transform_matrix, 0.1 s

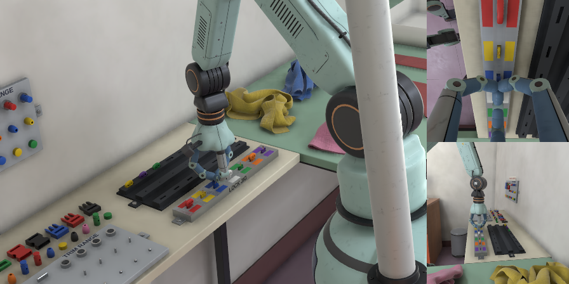R 352 -219 39, 0 0 -100, 69 -72 0, 0, tips 0 -7 133, 7 4 134, -7 4 134. Base. Camera -176 1067 855, 34 -82 -46, -94 -34 -7
matrix: 0.722 0.692 0.001 0.352 0.692 -0.722 -0.003 -0.219 -0.001 0.003 -1.000 0.039; gripper: 0.000; thumb: 0.000 -0.007 0.133; index: 0.007 0.004 0.134; middle: -0.007 0.004 0.134
base: 0.000 0.000 0.000

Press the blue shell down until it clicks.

matrix: 0.722 0.692 0.001 0.353 0.692 -0.722 -0.002 -0.219 -0.001 0.002 -1.000 0.035; thumb: 0.000 -0.002 0.130; index: 0.000 0.000 0.129; middle: 0.000 0.000 0.129
